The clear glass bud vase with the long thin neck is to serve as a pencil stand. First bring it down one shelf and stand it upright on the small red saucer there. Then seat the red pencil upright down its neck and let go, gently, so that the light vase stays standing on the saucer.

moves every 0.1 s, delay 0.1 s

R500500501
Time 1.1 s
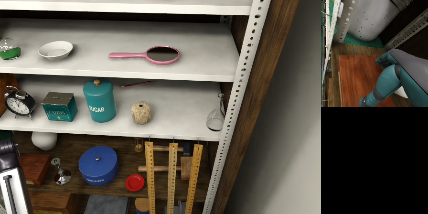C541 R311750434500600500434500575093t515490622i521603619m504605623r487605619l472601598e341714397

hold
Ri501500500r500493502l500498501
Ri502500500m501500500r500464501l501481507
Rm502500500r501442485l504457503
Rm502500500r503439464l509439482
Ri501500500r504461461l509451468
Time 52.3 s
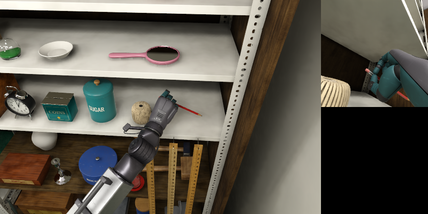C541 R505640423529530591538409518000t518538604i520553603m507532573r492530566l483531559e468663355

R491496476518514503500
R491496477517514503500
R490497477517514504500
R490499477517514504500
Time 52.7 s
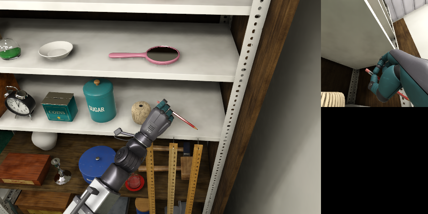C541 R504638413544510589542410489000t518538604i520553603m507532573r492530566l483531559e457671352

R489500478517514505500
R488501479516514505500
R487504480516514506500
R487506480517514506500
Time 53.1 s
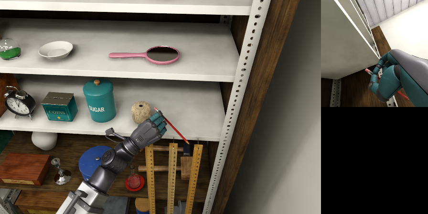C541 R500637400563491577543421456000t518538604i520553603m507532573r492530566l483531559e446676354

R486508482517513507500
R484511483517512508500
R483514484517512508500
R482518485517511509500
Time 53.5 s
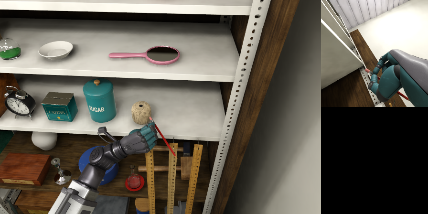C541 R495641391578482560539440430000t518538604i520553603m507532573r492530566l483531559e436679358

R482521487518510509500
R481525489518509510500
R479529492518508510500
R477536496519506511500
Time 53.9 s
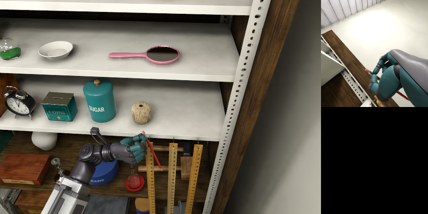C541 R489650383588480542534465413000t518538604i520553603m507532573r492530566l483531559e428682364

R477543501519504511500
R478549507518502511500
R479555514517499511500
R481556522513495510500
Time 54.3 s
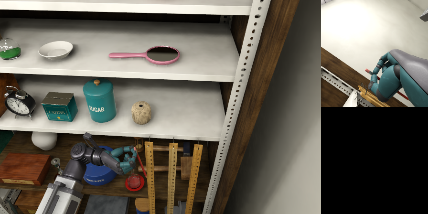C541 R480668381594484531531496405000t517538604i520553603m507532573r492530566l483531559e419688369

R484554529509492509500
R487547536503487508500
R488539544498483507500
R489529546494481506500
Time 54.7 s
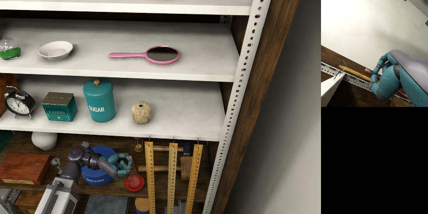C541 R473691393591491540541513410000t517538604i520553603m507532573r492530566l483531559e412700374

R491519544492482506500
R493512537493485505500
R494506529495488504500
R495502519496492503500
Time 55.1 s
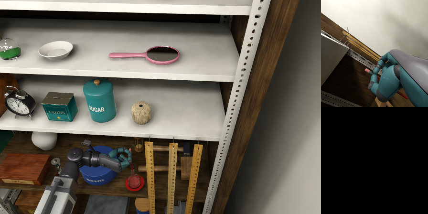C541 R469702411580502560560510421000t517538604i520553603m507532573r492530566l483531559e409705379

R497499509
hold
hold
hold
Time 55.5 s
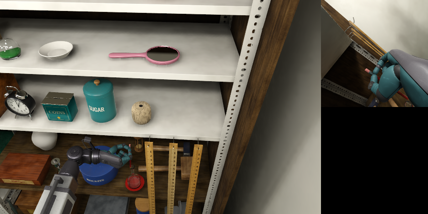C541 R468702416575506566565509425000t517538604i520553603m507532573r492530566l483531559e408704380

hold
Rt500505496i500496498m500500499l501500500
R500500501
hold
hold
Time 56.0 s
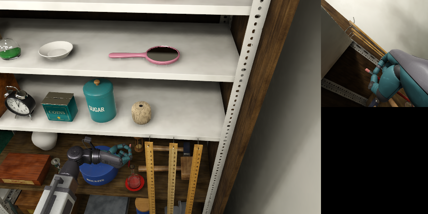C541 R468702416575506566565509425000t517539604i520553603m507532573r492530566l483531559e408704380

hold
R498500502
R498500503500499498500
R498501503500498497500
R499501503500498497500
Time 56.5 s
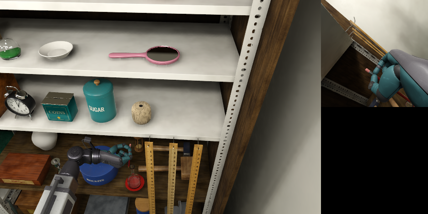C541 R468703417575505566566508425000t517539604i520553603m507532572r492530566l483531559e408704380

R499501504500499497500
R498501504500499497500
R498501504500498498500
R498501503500498498500
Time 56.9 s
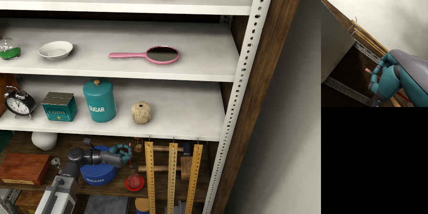C541 R467703418573502568568505427000t517539604i520553603m507532572r492530566l483531559e408707380

R498501503500499497500
R498501504499499497500
R498501504499499497500
R498501504500498497500
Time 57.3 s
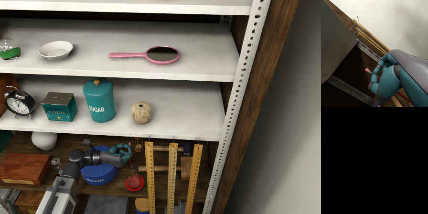C541 R467703419572500569569502428000t517539604i520553603m507532572r492530566l483531559e408708380

R498501504500498497500
R499501503500499497500
R499502503500499498500
R499504502
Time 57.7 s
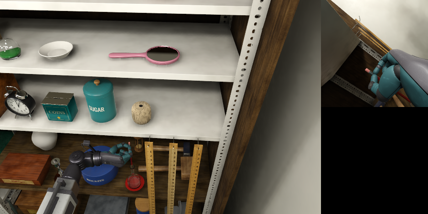C541 R467704420571497571571499429000t517539604i520553603m507532572r492530566l483531559e409711380

R499505501
R499506500
R498506500
R498506501
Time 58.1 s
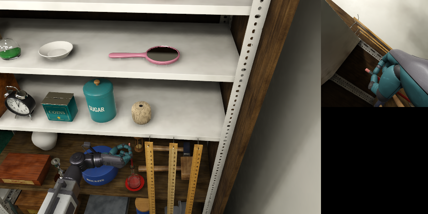C541 R467706420570496571571499430000t517539604i520553603m507532572r492530566l483531559e409713380

R499505501
R499505501
R499506501
R499506501
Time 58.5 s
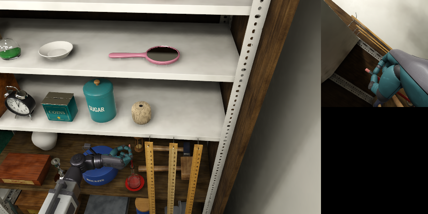C541 R467708421570496571571499430000t517539604i520553603m507532572r492530566l483531559e409715380

R499506501
R499506500
R499505500
R499504501
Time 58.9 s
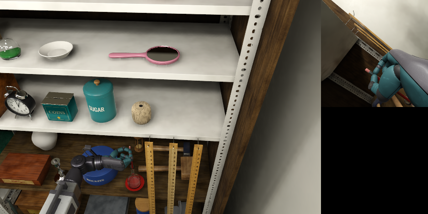C541 R467711420570496571571499430000t517539604i520553603m507532572r492530566l483531559e409717380

R499503501
R499503501
R499503501
R499504501
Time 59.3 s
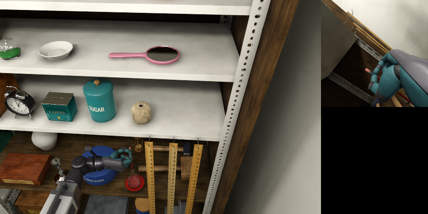C541 R467713421570496571571499430000t517539604i520553603m507532572r492530566l483531559e409718380

R499504500
R499503500
R499503501
R499505501
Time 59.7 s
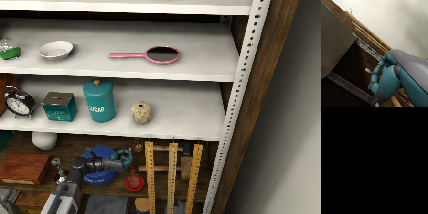C541 R467714420570496571571499430000t517539604i520553603m507532572r492530566l483531559e409719380

R498505501
hold
hold
hold
R499505501
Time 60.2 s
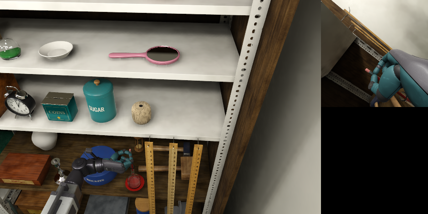C541 R467716420570496571571499430000t517539604i520553603m507532572r492530566l483531559e409721380

R499512501
R499517501
R499520501
R499522501
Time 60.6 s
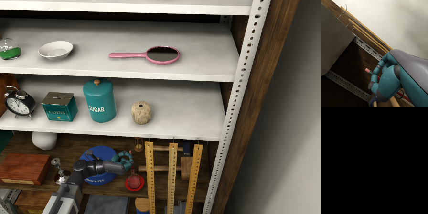C541 R467720420570496571571499430000t517539604i520553603m507532572r492530566l483531559e409724380

R499523501
R499523501
R499523501
R499520501
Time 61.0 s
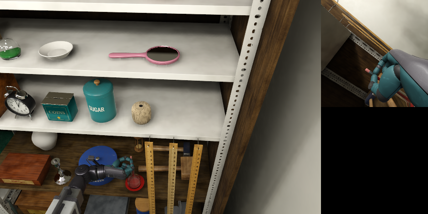C541 R467730421570496571571499430000t517539604i520553603m507532572r492530566l483531559e409732380

R499516500
R499512500
R499508501
R499505501
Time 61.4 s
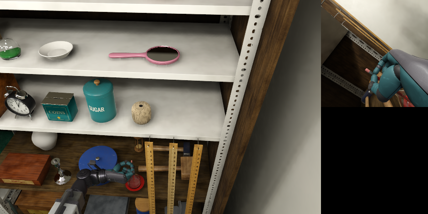C541 R467737420570496571571499430000t517539604i520553603m507532572r492530566l483531559e409738380

R499502501
hold
hold
Rt500502499i500498499r500500499
Rt501500500i500499500r500500499l500500499
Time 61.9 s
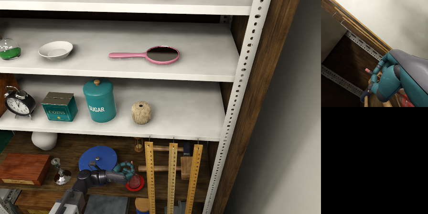C541 R467738420570496571571499430000t517539604i520553603m507532572r492530566l483531559e409739380

Rt500499500i500501500r499500500l499500500
Rr499500500l500500501
Rt500498500i500502500r500500501l501500501
Rt500498500r501500500l501500500
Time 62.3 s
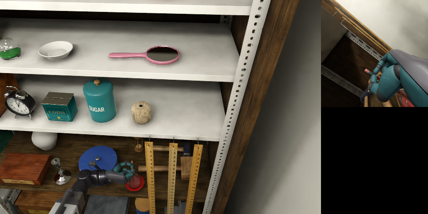C541 R467738421570496571571499430000t518538604i519554604m507532572r492530566l482531558e409739380

Rt500495500i499505501m500500502r500500502l501500502
Rt500492501i498509501m500501503r499500503l500501504
Rt500492500i498510501m500502510r499502505l500501508
Rt500496500r499502505l500500505
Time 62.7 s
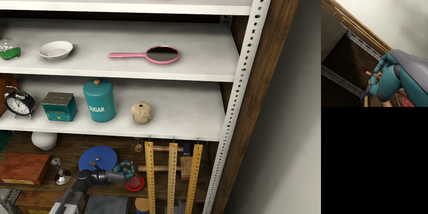C541 R467738421570496571571499430000t517534604i519557604m507532573r492530567l483531559e409739380

Rt500500499i500503500m500502506r500502504l500500503
Rt500502500m499502504r500501503l500501502
R496500498r500500502l500501502
R492500493m500501503l500501502
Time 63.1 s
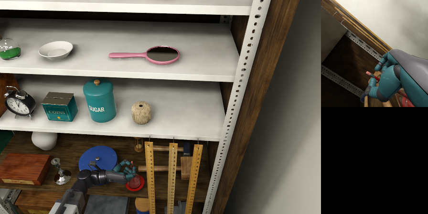C541 R467738421570496571571499430006t517529604i518566605m507535583r492532574l482531565e409739380

R489498486500502500500m500501503r500500501l500501502
R489494479500506500500r500500501l500501502
R493490475500510500500r500500501
R496487472500514500500r500500501
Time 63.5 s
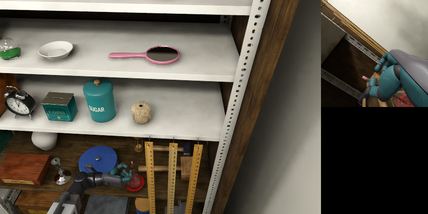C541 R463737414573497569569499427006t517530604i518566605m506536586r492532576l482533568e405738376

R499485471500516500500r500500501l500500501
R500485471500516499500
R500487474500514499500r500499501
R500489479500512500500l501500502
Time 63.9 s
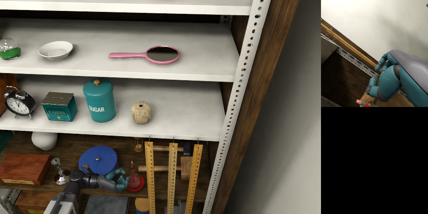C541 R463731401585497552552499415006t517530604i518566605m506536587r492532577l482533569e404733375

R500492487500509500500
R499497495l500500501
Rl500500501
hold
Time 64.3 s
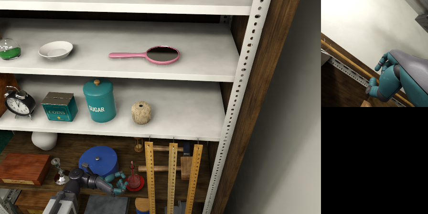C541 R464728394591497541541499409006t517530604i518566605m506536587r492531578l482533570e404730375

hold
hold
hold
hold
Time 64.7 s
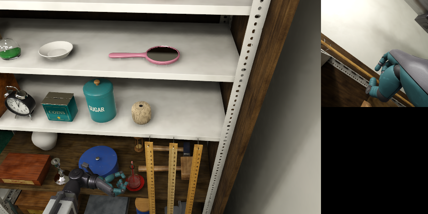C541 R464728395591497541541499409006t517530604i518566605m506536587r492531578l482532570e404731375

hold
hold
hold
hold
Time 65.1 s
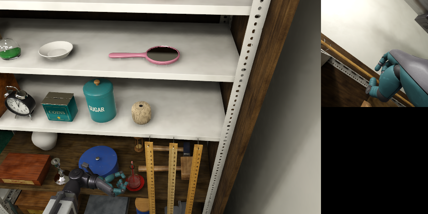C541 R464728395591497541541499409006t517530604i518566605m506536587r492531578l482532570e404731375

done
